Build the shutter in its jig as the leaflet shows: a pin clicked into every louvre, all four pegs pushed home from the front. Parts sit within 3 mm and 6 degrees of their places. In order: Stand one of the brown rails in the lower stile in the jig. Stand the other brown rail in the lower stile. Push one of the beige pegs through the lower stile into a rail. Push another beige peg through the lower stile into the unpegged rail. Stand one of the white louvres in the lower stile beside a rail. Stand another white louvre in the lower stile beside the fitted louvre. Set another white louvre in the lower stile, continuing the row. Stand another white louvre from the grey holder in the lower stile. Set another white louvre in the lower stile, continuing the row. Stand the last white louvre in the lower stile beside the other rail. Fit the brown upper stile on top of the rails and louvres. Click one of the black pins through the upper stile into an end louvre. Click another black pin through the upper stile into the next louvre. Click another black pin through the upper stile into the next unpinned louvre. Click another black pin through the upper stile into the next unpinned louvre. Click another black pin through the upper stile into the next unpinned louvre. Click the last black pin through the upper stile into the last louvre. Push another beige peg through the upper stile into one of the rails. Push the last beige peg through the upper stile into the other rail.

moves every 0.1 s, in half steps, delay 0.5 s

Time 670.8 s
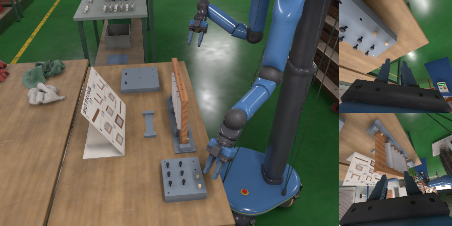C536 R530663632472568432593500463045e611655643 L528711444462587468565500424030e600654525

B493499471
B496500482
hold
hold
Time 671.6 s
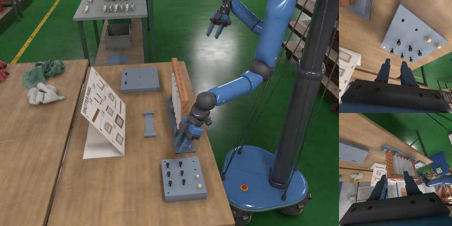C536 R555662658455568442579500439045e638655646 L503711477455587479542500409030e594654537

L498540498
L498534498500498500500
L498522500
L498512500
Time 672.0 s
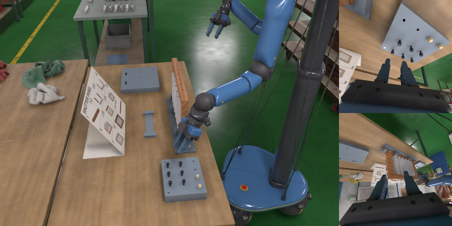C536 R554662658455568442579500439045e638655646 L502712477455587479542500409030e593654537

hold
hold
hold
hold
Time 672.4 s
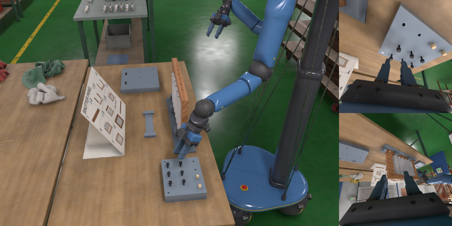C536 R555662658455568442579500439045e638655646 L502720477455587479543500410030e592653536

hold
hold
L502508498
L506516496
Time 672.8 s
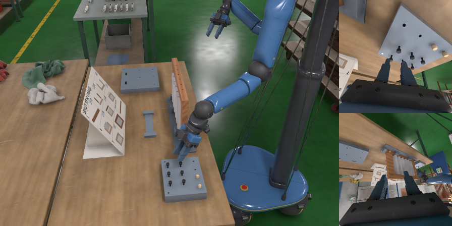C536 R555662658455568442579500439045e638655646 L502721477455587479543500410030e592653535

L506526496
L504534498498500500500
L502530500
L500520500
L500510500
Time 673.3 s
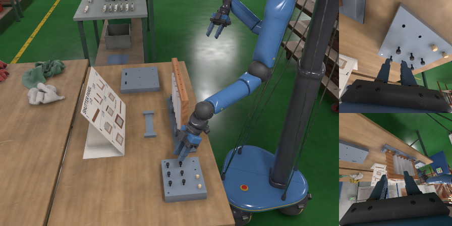C536 R555662658455568442579500439045e638655646 L502722476455587479543500410030e592653535

hold
hold
L500500500500500500470
hold
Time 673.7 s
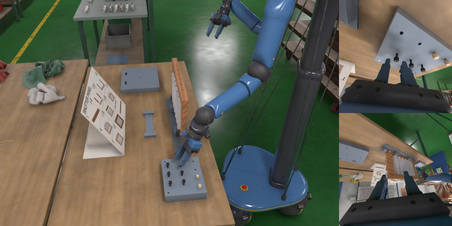C536 R555662658455568442579500439045e638655646 L503729476455587478543499410030e591653535

hold
hold
hold
hold
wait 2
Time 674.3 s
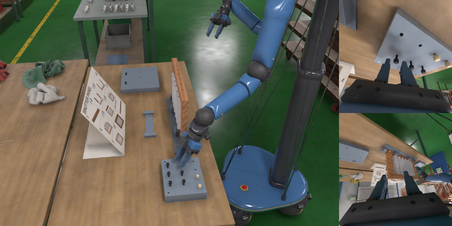C536 R555662658455568442579500439045e638655646 L503730476455587478543499410030e590653534

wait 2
L500486500
L500470500
L502452500
L502436500
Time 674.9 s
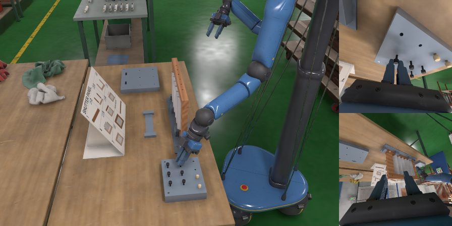C536 R555662658455568442579500439045e638655646 L503730476455587478543499410012e590653534

L500430508500504500500
L495428518500508500500
L492424536502514500500
L489424550502518500500
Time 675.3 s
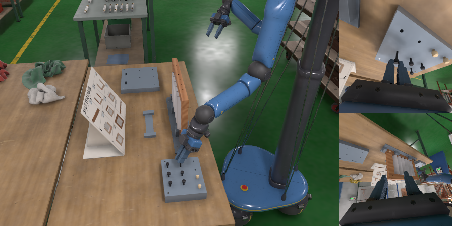C536 R555662658455568442579500439045e638655646 L503725476455587478543499410012e591653535

L490436546500518502500
L490446540500516502500
L490446540502516500500
L488442541502516500500
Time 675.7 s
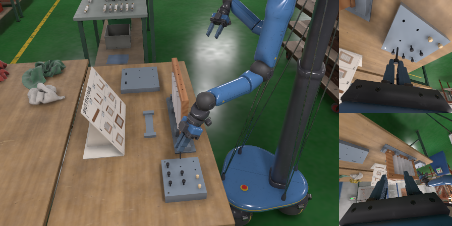C536 R555662658455568442579500439045e638655646 L503709479454587480539499408012e594654537

L490442540500514502500
L492446538500514502500
L492448540502514500500
L492448542502514500500
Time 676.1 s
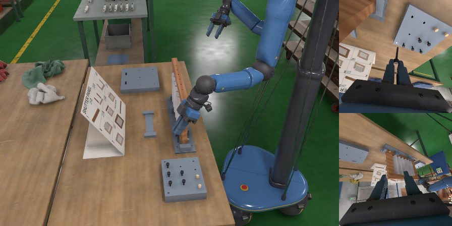C536 R555662658455568442579500439045e638655646 L501695489451586486527500404012e596654540

L494446544500514502500
L494446544500514502500
L496450542500514500500
L498454542500514500500
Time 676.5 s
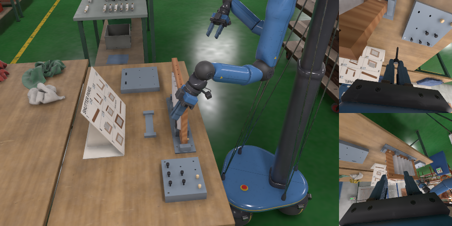C536 R555662658455568442579500439045e638655646 L499683498449586492516500401012e596654540

L500456546500514500500
L503458550500516500500
L509462555500516500500
L513466557500516498500
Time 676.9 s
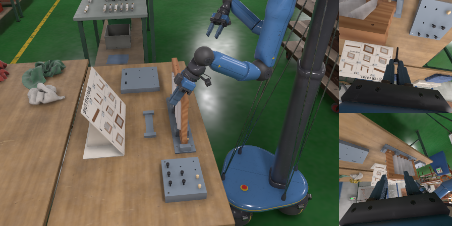C536 R555662658455568442579500439045e638655646 L497671507448585497506500400012e594654540

L517474555500516498500
L521482555502516498500
L531494562502516498500
L537502562500516498500
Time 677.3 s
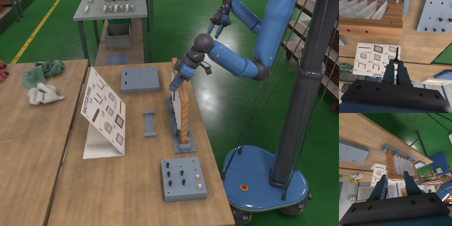C536 R555662658455568442579500439045e638655646 L498661518448585503494500400012e592654540

L526512541500512498500
L511518517
L504514504
hold
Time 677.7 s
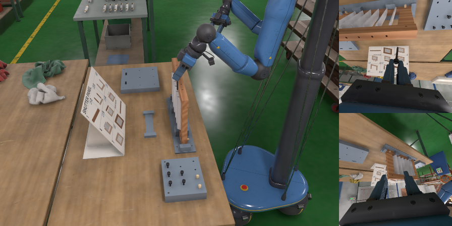C536 R555662658455568442579500439045e638655646 L502656531450586509482500402012e592654541

L498502500
hold
hold
hold
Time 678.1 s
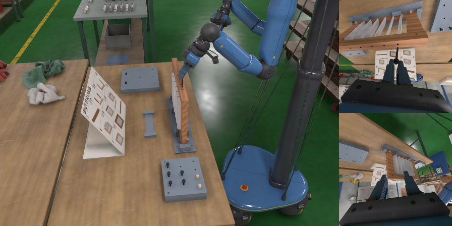C536 R555662658455568442579500439045e638655646 L507659538451587512476500403012e599654543

hold
L502502500500500498500
L502506500500500496500
L500510500500500496500
L500510500
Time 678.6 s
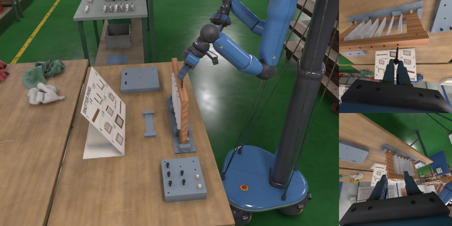C536 R555662658455568442579500439045e638655646 L506659538451587512476500403012e599654544

L500510500
L500510500
L502512500
L502512500
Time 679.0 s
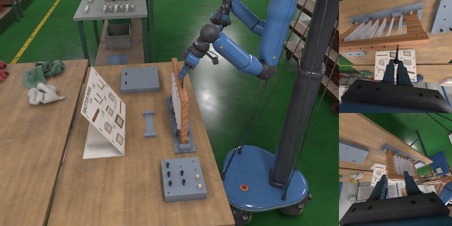C536 R555662658455568442579500439045e638655646 L507660538453587512476501403012e599654543

L500510500
L500510500
L500510500
L500510500
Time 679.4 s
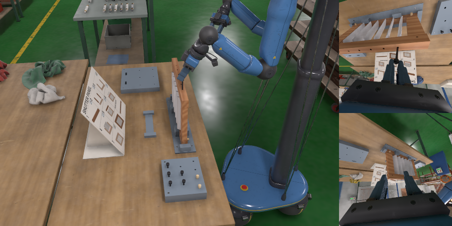C536 R555662658455568442579500439045e638655646 L507662538453588512476501403012e600654544

L500510500
L500512500
L500514500
L500516500
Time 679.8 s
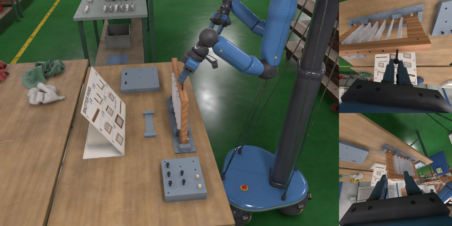C536 R555662658455568442579500439045e638655646 L507665539454588512476501403012e602655544

L500514500
L500514500
L500518500
L500522500
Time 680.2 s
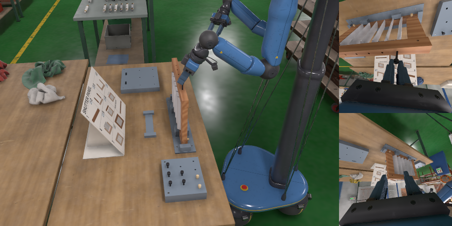C536 R555662658455568442579500439045e638655646 L507667538453587512476501403012e603655544

L498522500
L500518500
L500518500
L500518500
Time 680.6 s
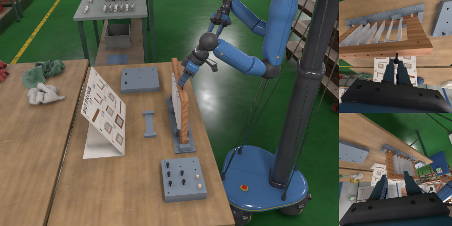C536 R555662658455568442579500439045e638654646 L507669538453587512476500403012e604655544

L500518500
L500518500
L500518500
hold
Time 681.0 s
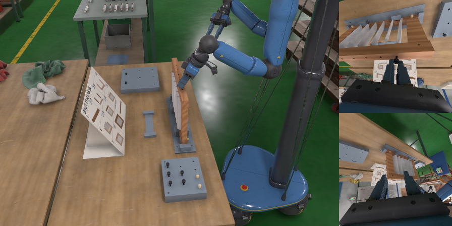C536 R555662658455568442579500439045e638655646 L507672538453587512476501403012e605655545

L500508500
L500502500
hold
hold
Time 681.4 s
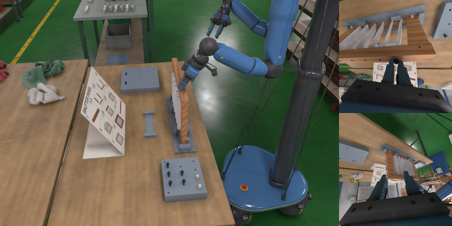C536 R555662658455568442579500439045e638655646 L507674538453587512476501403012e606655545

hold
hold
L500502500500500500514
hold
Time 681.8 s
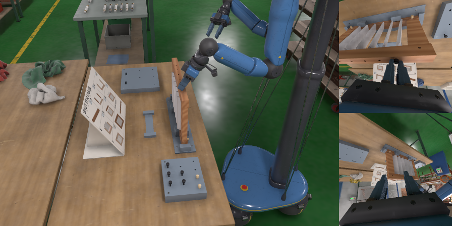C536 R555662658455568442579500439045e638655646 L507674538453587512476501403012e607655545

hold
hold
hold
hold
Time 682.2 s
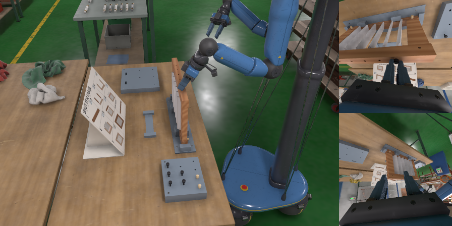C536 R555662658455568442579500439045e638655646 L507674538453587512476501403012e607655545

hold
hold
hold
hold
hold
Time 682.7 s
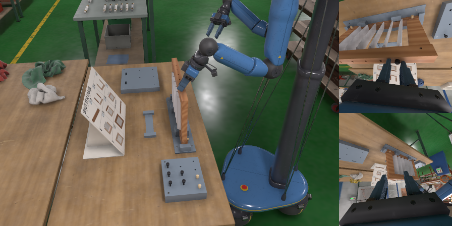C536 R555662658455568442579500439045e638655646 L507674539453587512476501403026e607655545

L500488500
L498474496500500498504
L489464481500496500500
L478468463502490500500
L469490442502486500500
L466514428502482498500
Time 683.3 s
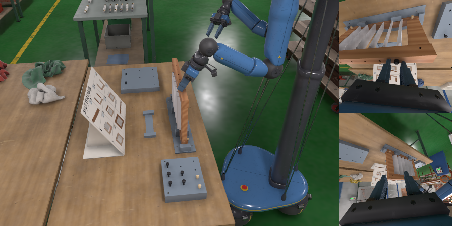C536 R555662658455568442579500439045e638655646 L507674539453587512476501403026e607655545

L472524430502484498500
L481526441500486500500
L487526445500486500500
L491530445500484500500
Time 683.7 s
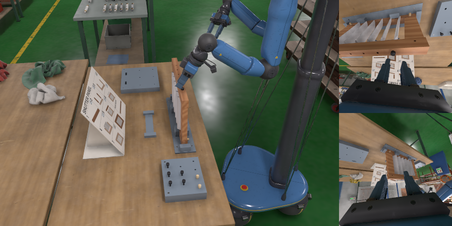C536 R555662658455568442579500439045e638655646 L504668534453587511479501402030e601655544

L493534442498484500500
L493538440498484500500
L497538442500486502500
L501538448500486502500
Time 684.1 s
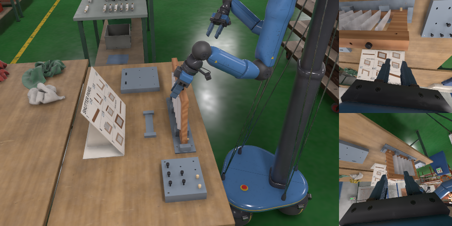C536 R554662657455568442579500439045e638655646 L498672520453588507491503400030e594654541

L503540450498486500500
L505542448498486500500
L507544446498486500500
L509546444498484500500
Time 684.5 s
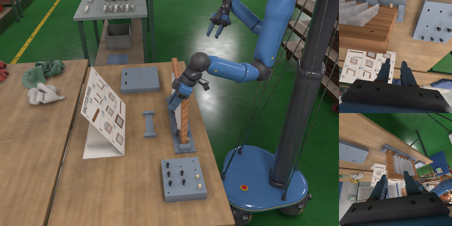C536 R555662658455568442579500439045e638655646 L496680507453588501503503400030e592654539

L509544448498486500500
L510542454498488500500
L512546453498486500500
L513550449498484500500
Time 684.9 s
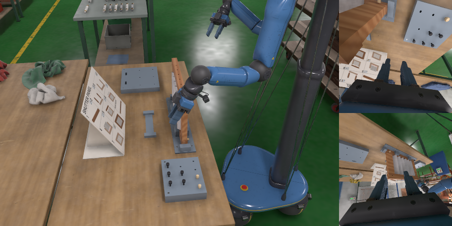C536 R555662658455568442579500439045e638655646 L497689495452588496513503401030e592654537

L513550451498486502500
L512548453498486502500
L515552451498484500500
L515556449498484500500
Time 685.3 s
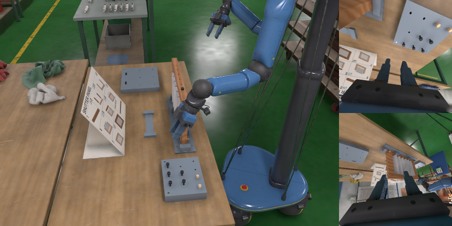C536 R555662658455568442579500439045e638655646 L498699484453588490523502403030e591653535

L510544460498488500500
L507526474498492500500
L505510488
L502502496
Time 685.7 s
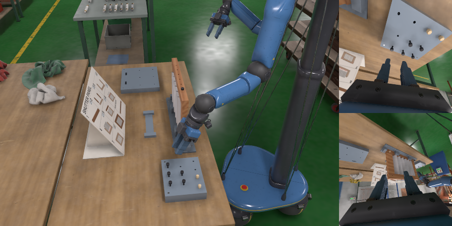C536 R555662658455568442579500439045e638655646 L501711473454587484534501406030e590653533

hold
hold
hold
hold
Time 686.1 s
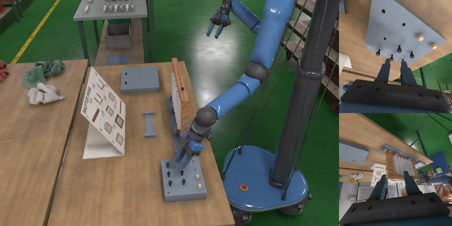C536 R555662657455568442579500439045e638655646 L503720464455587479542500409030e587652529

hold
L502508500
L504518500498500502500
L502528500498498502500
L502534500
L500528498
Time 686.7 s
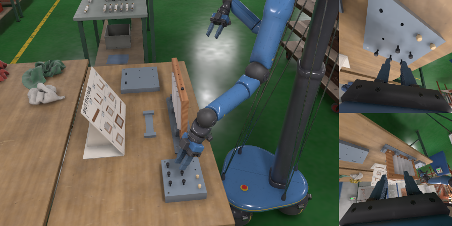C536 R555662658455568442579500439045e638655646 L504721463456587479543500410030e587652529

L500520500
L500510500
hold
hold
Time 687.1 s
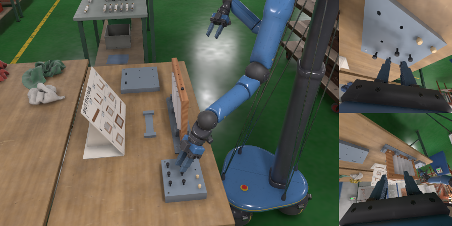C536 R555662658455568442579500439045e638655646 L504725463455587478543499410030e587652529

L502500500500500500470
hold
L500500500
hold
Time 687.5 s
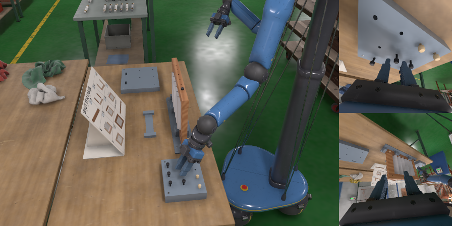C536 R555662658455568442579500439045e638655646 L504729463455587478543499410030e586651527

hold
hold
hold
hold
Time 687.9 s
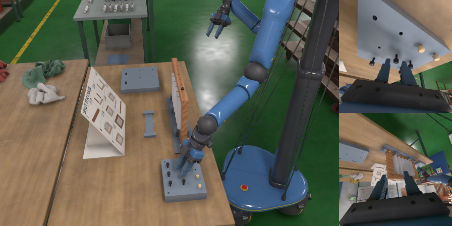C536 R555662658455568442579500439045e638655646 L504730463455586478544499410030e586651527

L500486500
L500470500
L500448500
L502434504
L501430518500506500500
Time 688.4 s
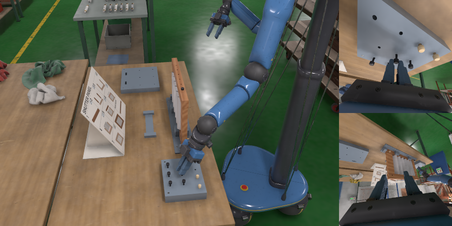C536 R555662658455568442579500439045e638655646 L504730463455586478543499410012e586651527

L498432536500512500500
L495436560502518502500
L494440574502522502500
L492448568500520502500
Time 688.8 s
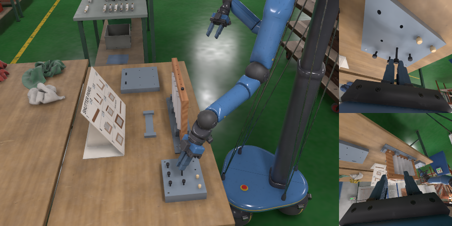C536 R555662658455568442579500439045e638655646 L504721463455586478544499410012e587652529

L491454558500516502500
L489454558502518500500
L489448560502518500500
L489450556500516502500
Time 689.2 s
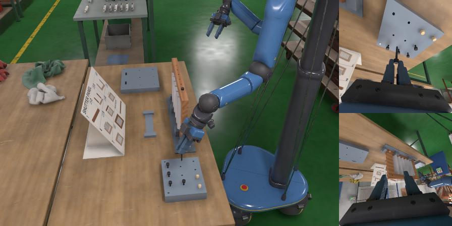C536 R555662658455568442579500439045e638655646 L504706473452586482534500406012e592653534

L489454552500516502500
L489450554502518502500
L487446557502518502500
L487450555500516502500
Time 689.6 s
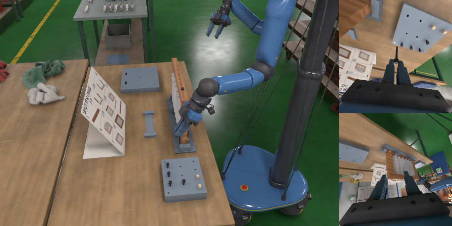C536 R555662658455568442579500439045e638655646 L502695486450586489521500402012e596654539

L489452552500516502500
L491452554500516500500
L493452556500516500500
L495452558502518502500
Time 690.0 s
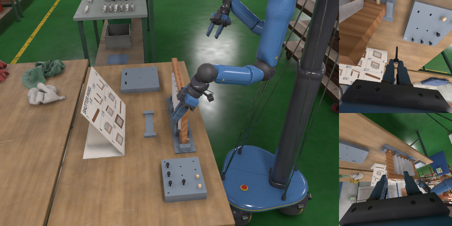C536 R555662658455568442579500439045e638655646 L500684499448585496509500400012e597654540

L495454560502518500500
L497458558500516500500
L501464556500516500500
L507466560500518500500
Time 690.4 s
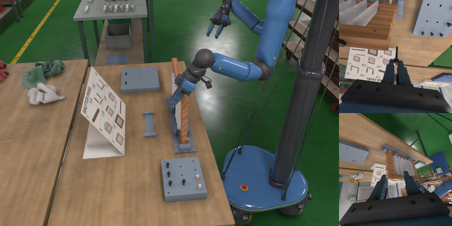C536 R555662658455568442579500439045e638655646 L497673511447585501497500400012e596654541

L511466567500520500500
L517472567500520498500
L521482565500518496500
L530492570500520496500
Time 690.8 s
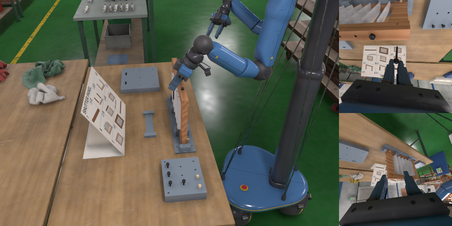C536 R555662658455568442579500439045e638655646 L497663524447584508484500401012e593654541

L536500570500520496500
L528510547500514498500
L513518521
L504514504
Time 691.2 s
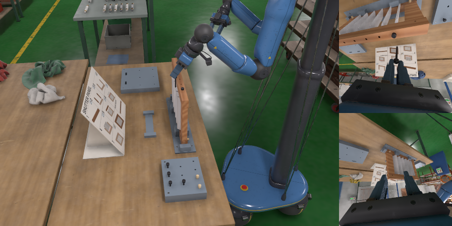C536 R555662658455568442579500439045e638655646 L500657538450585515470499405012e593654542

L500506500
L500502500500500498500
L500500500
hold
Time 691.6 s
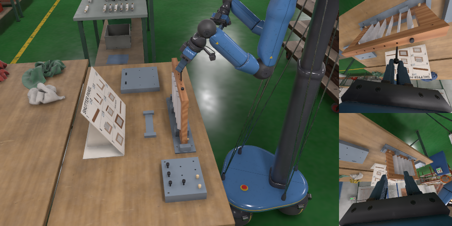C536 R555662658455568442579500439045e638655646 L506658550453586520459499409012e597654544

hold
hold
L500502500498500502500
L498506500496500504500
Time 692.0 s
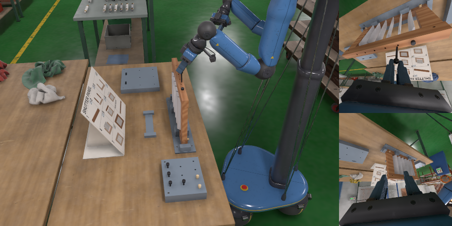C536 R555662657455568442579500439045e638655646 L506659551454586521459500409012e598654544

L498508500496500504500
L500510500
L500510500
L500510500
L500510500
